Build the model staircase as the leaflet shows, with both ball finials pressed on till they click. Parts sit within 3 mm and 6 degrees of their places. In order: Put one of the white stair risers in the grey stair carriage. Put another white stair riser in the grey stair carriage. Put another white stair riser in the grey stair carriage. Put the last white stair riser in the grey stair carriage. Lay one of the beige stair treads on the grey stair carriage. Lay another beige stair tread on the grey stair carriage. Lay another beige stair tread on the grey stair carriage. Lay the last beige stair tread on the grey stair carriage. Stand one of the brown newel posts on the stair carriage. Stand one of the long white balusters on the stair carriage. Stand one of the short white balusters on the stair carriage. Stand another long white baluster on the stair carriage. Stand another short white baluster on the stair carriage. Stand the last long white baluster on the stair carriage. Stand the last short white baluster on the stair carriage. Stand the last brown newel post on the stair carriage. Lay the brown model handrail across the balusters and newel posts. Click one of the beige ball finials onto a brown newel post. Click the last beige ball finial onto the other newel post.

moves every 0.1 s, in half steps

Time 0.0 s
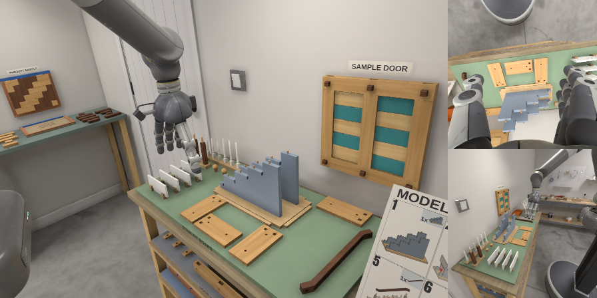C524 R461583441500600500449500586153t500408676i530590678m500590678r470590678e414458374

hold
B504500500
B515500500
B529500500
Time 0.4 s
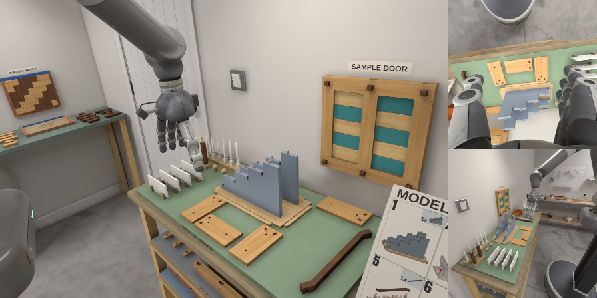C524 R464583442500600500449500586153t500408676i530590678m500590678r470590678e417458375

B542500500
B551500500
B556500500
B557500500
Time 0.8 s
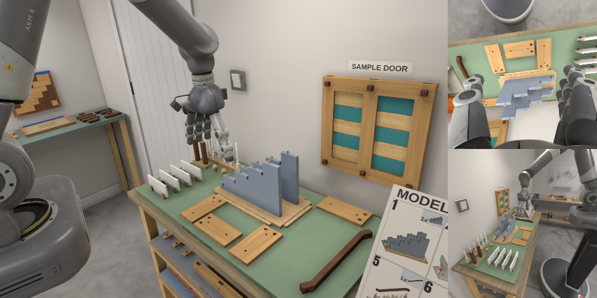C524 R485583455500600500449500586153t500408676i530590678m500590678r470590678e435458386

B554500500
B548500500
B537500500
B524500500
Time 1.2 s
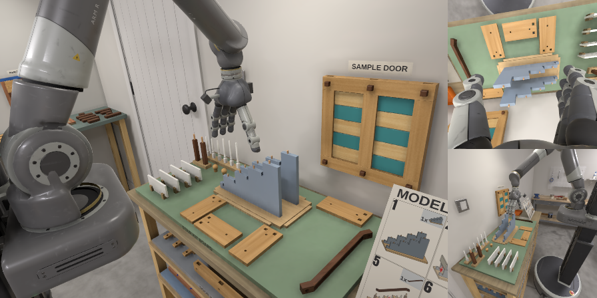C524 R502583465500600500449500586153t500408676i530590678m500590678r470590678e454458397

B511500500
hold
hold
hold
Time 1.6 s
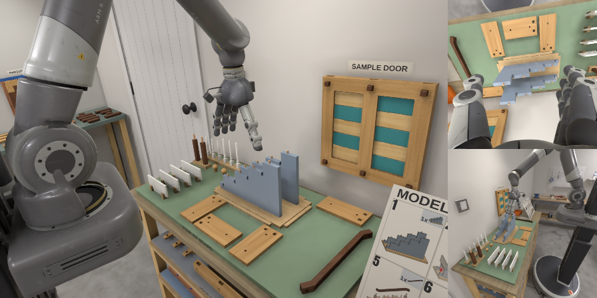C524 R502583465500600500449500586153t500408676i530590678m500590678r470590678e456458399

hold
R500488500t500503500i500497500m500497500r500497500
R498476499t500511500i500489500m500489500r500489500
R496476502500502500500t500511500i500489500m500489500r500489500
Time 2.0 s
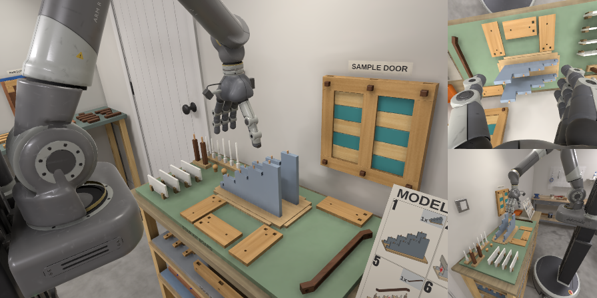C524 R502580465500600500449500586145t500415677i530582679m500582679r470582679e455457398

R494482505500504500500t500510499i500490499m500490499r500490499
R487490508500504500500t500508499i500490499m500490499r500490499
R480496510500506500500t500507500i500489500m500489500r500489500
R469508515500512500500t500506500i500488500m500488500r500488500
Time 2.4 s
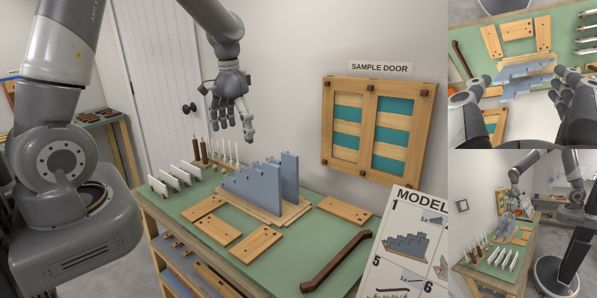C524 R499578467500600500453500588122t500424676i530569678m500569678r470569678e453456397

R460518520501518498500t500507500i500488500m500488500r500488500
R453526523501522498500t500507500i500488500m500488500r500488500
R449528525503522500500t500508499i500488500m500488500r500488500
R444532529503524500500t500509499i500488500m500488500r500488500
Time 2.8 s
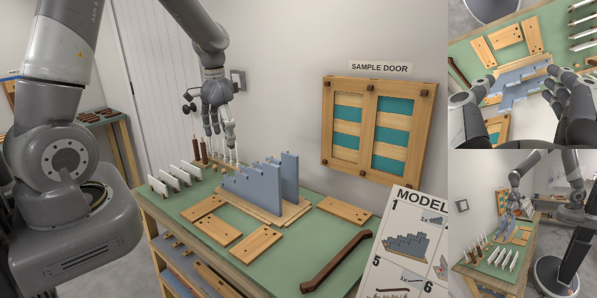C524 R488584473501600501469499595099t500432676i530555678m500555678r470555678e450457401

R442534532501528498500t500510499i500488500m500488500r500488500
R439534532501528498500t500510500i500488500m500488500r500488500
R437534531503528500500t500511500i500488500m500488500r500488500
R440536531503528500500t500511500i500488500m500488500r500488500
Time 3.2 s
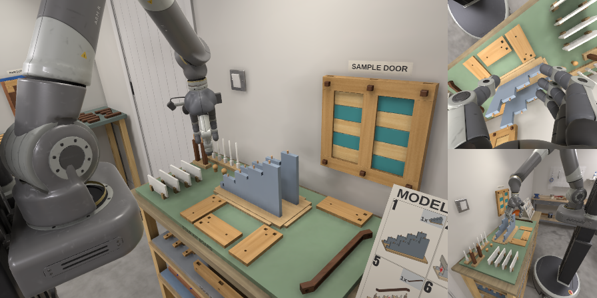C524 R475592480502600501491499600074t500444676i530540678m500540678r470540678e447458407

R442534532503528500500t500511500i500488500m500488500r500488500
R440534531503528500500t500512500i500488500m500488500r500488500
R439534529503528500500t500512500i500495500m500495500r500495500
R440534531504528501500t500512500i500495500m500495500r500495500
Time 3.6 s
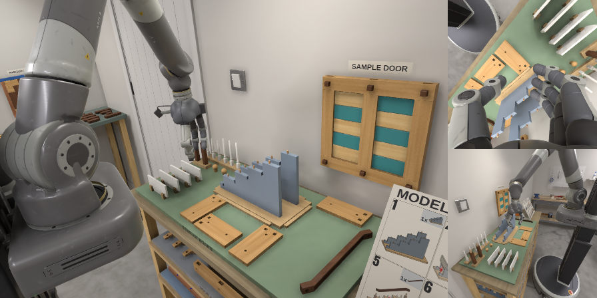C524 R461600487503600502513497599049t500457676i530529678m500529678r470529678e443461415

R439536532504528501500t500512500
R439536532503528500500t500512500
R440534531503528500500t500503500i500498500m500498500r500498500
R437534531504528498500t500510497i500493498m500493498r500493498
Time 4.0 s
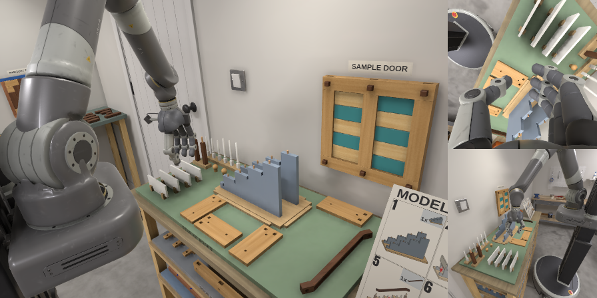C524 R448608494504600504534495594036t500467676i530526678m500526678r470526678e437466424

R439534529504530498500t500502500i500499500m500499500r500499500
R439534532504528501500t500509498i500497499m500497499r500497499
R440536531504528501500t500500501i500503501m500503501r500504501
R440536531504528501500t500500501i500503501m500503501r500503501
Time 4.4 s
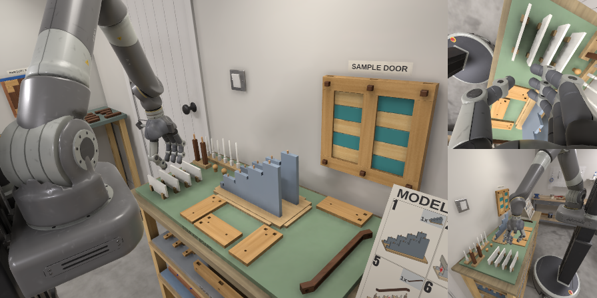C524 R434616501506600505555493583029t500472675i530524678m500524678r470525678e428471432

R440534531504528501500
R444532529503526500500
R448530527503522500500
R455528524503518500500
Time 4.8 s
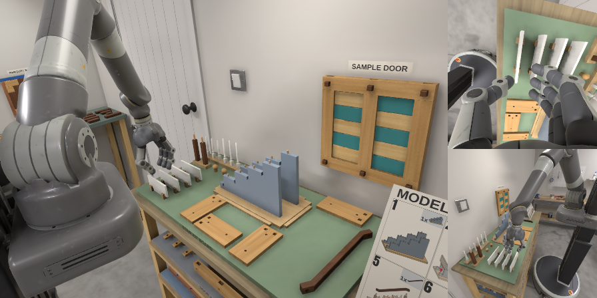C524 R422623508507600505569491571032t500471676i530526678m500526678r470526678e418478439

R460526520504514501500
R475524511503510500500
R488522506502506501500
R496520502
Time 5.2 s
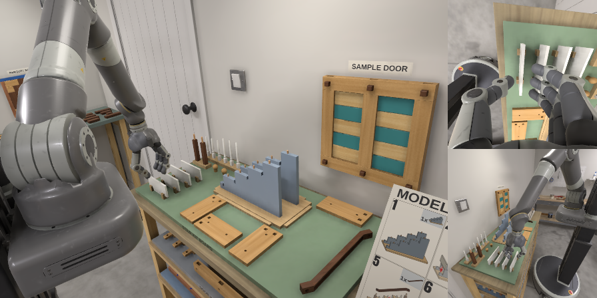C524 R417629510507600506574491566032t500471676i530526678m500526678r470526678e413483443

R500516500
R498512499
R500506500
R500504500
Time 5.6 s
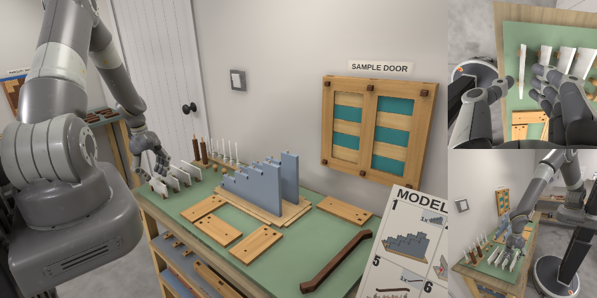C524 R417631510507600506574491566032t500471676i530526678m500526678r470526678e413485444

hold
hold
R500500500
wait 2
R503512500t500504500i500495500m500495500r500495500
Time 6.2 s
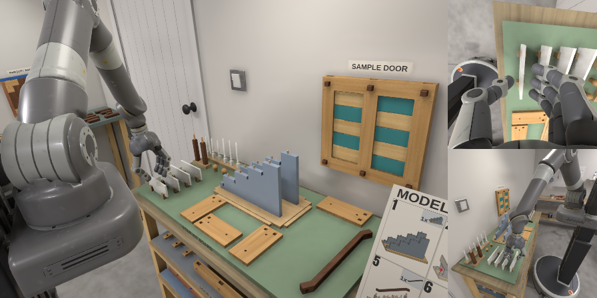C524 R417632510507600507574491566032t500471676i530526678m500526678r470526678e413485444

R503524500500502497500t500505500
R503530500i500494500m500494500r500494500
R502528501t500505500i500494500m500494500r500494500
R503522500t500505500i500494500m500494500r500494500
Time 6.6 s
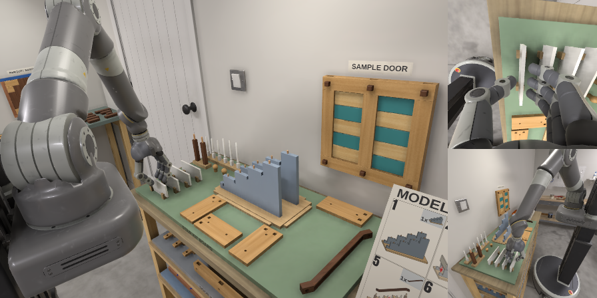C524 R417638510508600506575490566019t500477676i530519678m500519678r470519678e412489447

R501516498t500505500i500494500m500494500r500494500
R500510500t500505500i500494500m500494500r500494500
Rt500505500i500494500m500494500r500494500
R500502500t500505501i500494500m500494500r500494500
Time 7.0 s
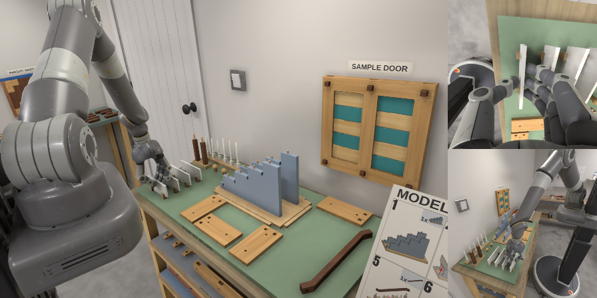C524 R418640510508600506575490566007t500482676i530512679m500512679r470512679e412491448

Rt500505500i500494499m500494499r500494499
Rt500501499i500499499m500499499r500499499
Rt500511495i500494497m500494497r500494497
Rt500522489i500489495m500489495r500489495
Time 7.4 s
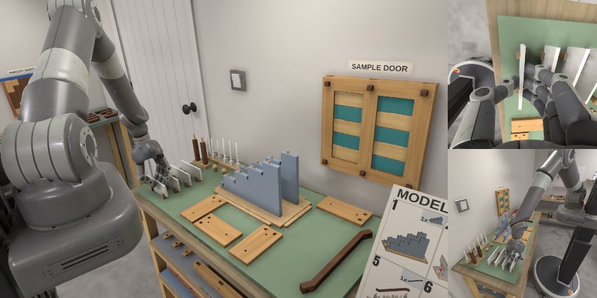C524 R417640510508599506575490566003t500484676i530510678m500510678r470510678e412491448

Rt500529484i500485493m500485493r500485493
Rt500527485
Rt500527485i500485493m500485493r500485493
hold
hold
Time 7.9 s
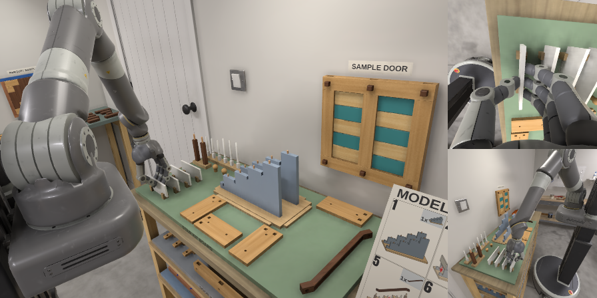C524 R417640511508599506575490566001t500486675i530509678m500509678r470509678e412491448

R500484500
R501468498
R501452498500498500500
R506440499500494500500
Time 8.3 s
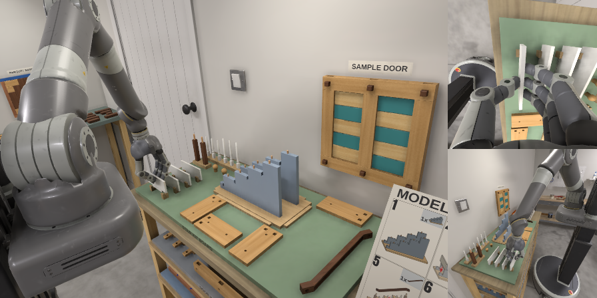C524 R418634510508599506574490566001t500486675i530509678m500509678r470509678e412487446

R519422501499480502500
R535412503496462502500
R556416504496450502500
R574428507497446500500
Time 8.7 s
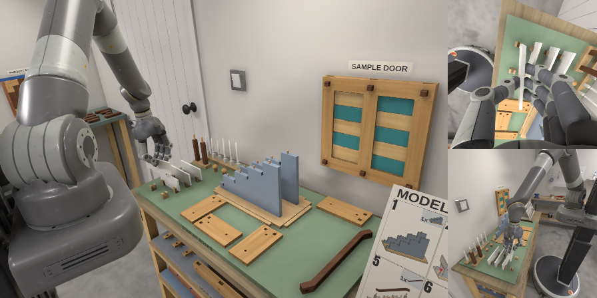C524 R425616511505600507555491583001t500486675i530509678m500509678r470509678e422476437

R588446508499446502500
R597460509499446502500
R603468509499446502500
R602470510499444502500
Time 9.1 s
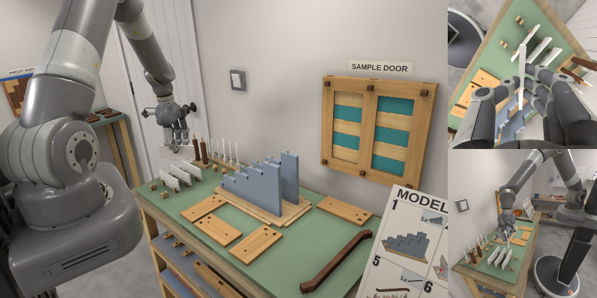C524 R446606513501600508516492598001t500486675i530509678m500509678r470509678e439473432

R602474510499444502500
R603478509500446500500
R604488507502446501500
R604496504502444501500
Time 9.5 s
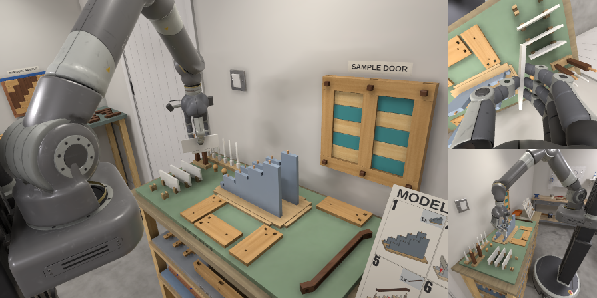C524 R469601515497600507474492596001t500486675i530509678m500509678r470509678e456477430

R598518502503446500500
R586540498504450501500
R562568493504460501500
R543588489503470500500
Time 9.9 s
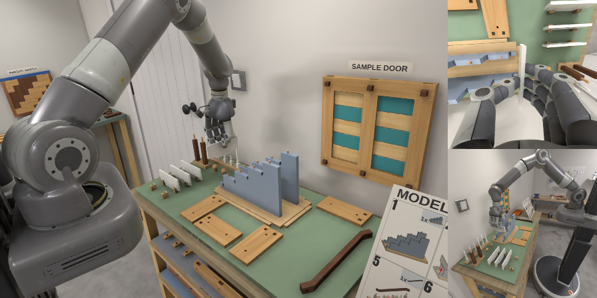C524 R487610515493599508440490580001t500486675i530509678m500509678r470509678e470487430

R525588489501484498500
R517576490
R509554494
R502534497
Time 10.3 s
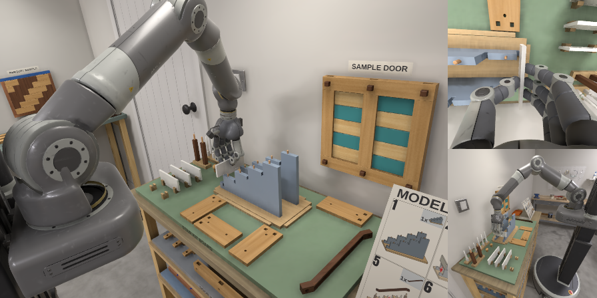C524 R492627513493599507435490575001t500486675i530509678m500509678r470509678e476496433

R498518499
R497510500
hold
R500502500
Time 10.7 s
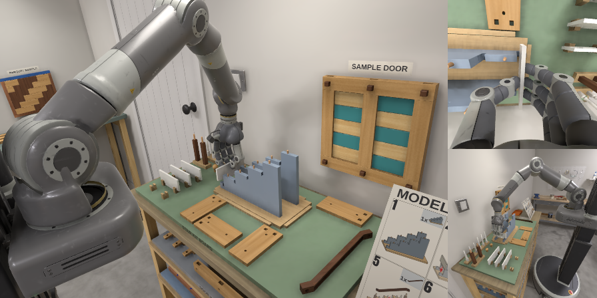C524 R492630513494599508435490575001t500486675i530509678m500509678r470509678e476498434

hold
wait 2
R501502498
R501506498500498500500
R504508498
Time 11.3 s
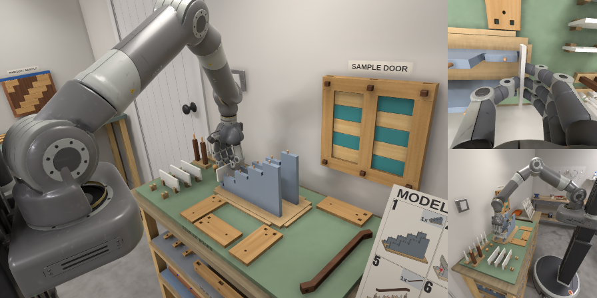C524 R492631513494599508434490575001t500486675i530509678m500509678r470509678e477498434

R504508498
R504510498
R504510498
R504508498
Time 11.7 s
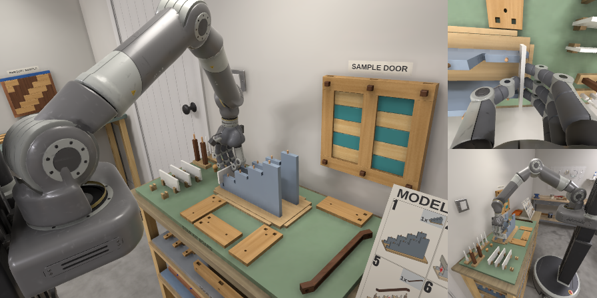C524 R493633512493599508434490575001t500486675i530509678m500509678r470509678e477500434

R501508498
R500510500
R500510500
R500510500
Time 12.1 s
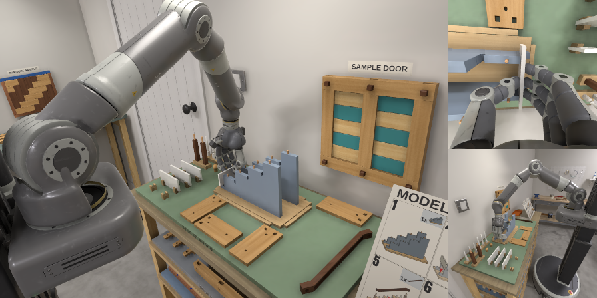C524 R493635512493599508434490575001t500486675i530509678m500509678r470509678e478501435

R500510500
R500510500
R500510500
R500508500
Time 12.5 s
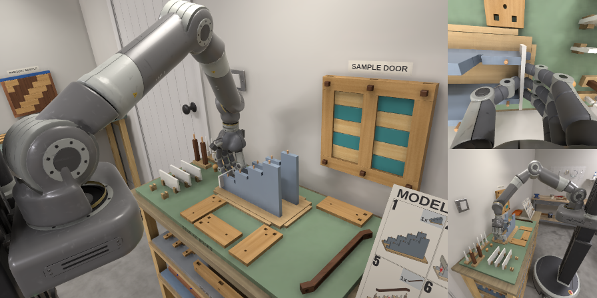C524 R493638512493599508434490575001t500486675i530509678m500509678r470509678e478503436

hold
hold
Rt500514494i500492497m500492497r500492497
R501500498t500499500i500499500m500499500r500499500
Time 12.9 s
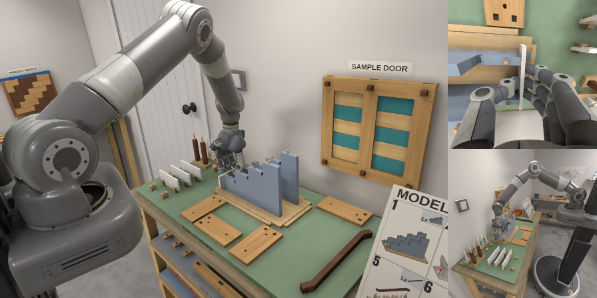C524 R493638512494599508434490575002t500485675i530510678m500510678r470510678e478503436

Rt500499500i500501500m500501500r500501500
R500498500t500498500i500503500m500503500r500503500
R498486499t500497500i500504500m500504500r500504500
R497468500t500492500i500511500m500511500r500511500
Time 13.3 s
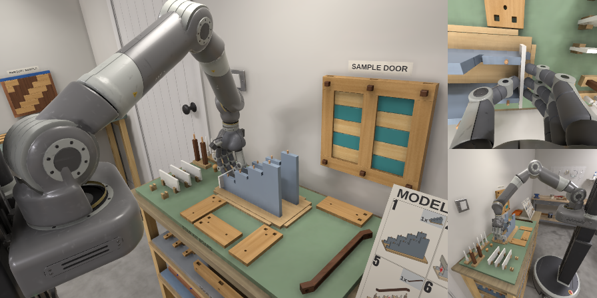C524 R493635512493599508434490575009t500482675i530513678m500513678r470513678e478502435

R489442505500504500500t500487500i500514500m500514500r500514500
R478426509500510500500t500491500
R466424512498528499500
R455434514496546499500
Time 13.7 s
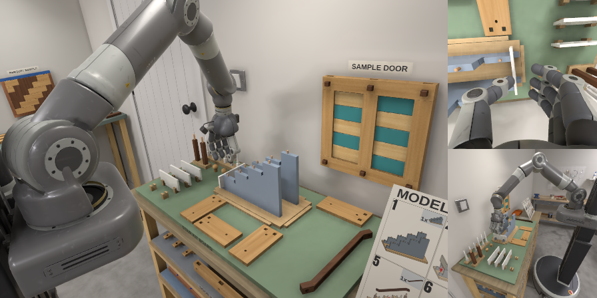C524 R487620514495600508447491584031t500472675i530526678m500526678r470526678e472492433

R438454514496552499500
R425478512497552500500
R420498508497554500500
R419508505498554499500
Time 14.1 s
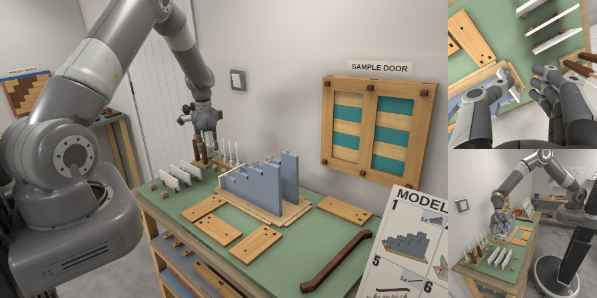C524 R471616517499600507486493599032t500472675i530526678m500526678r470526678e458485436

R419516505498554499500
R419518505500554500500
R420520504500554500500
R420520504501554498500
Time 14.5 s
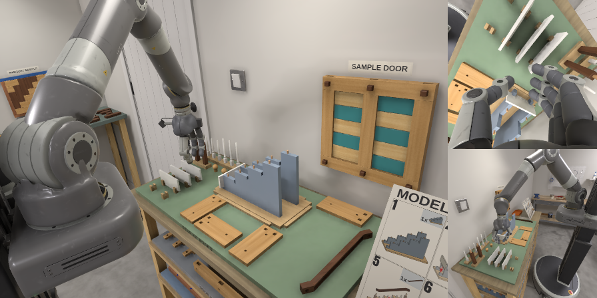C524 R453620518502600507527493596032t500472675i530526678m500526678r470526678e443483441

R420520504501554498500
R420520504501552498500
R423520503503550500500e419510515
R429518502503548500500e425512512
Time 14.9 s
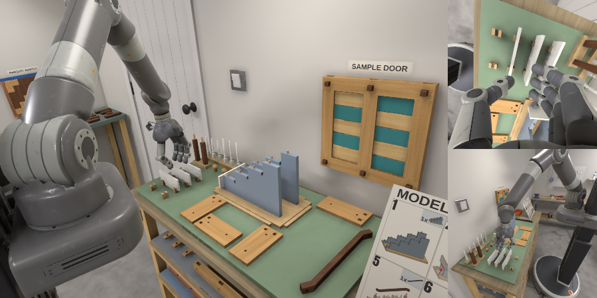C524 R435625519506600507563491577032t500472675i530526678m500526678r470526678e426485445

R440520503501538498500
R456524502501524498500
R477526501502512501500
R493522500502504501500
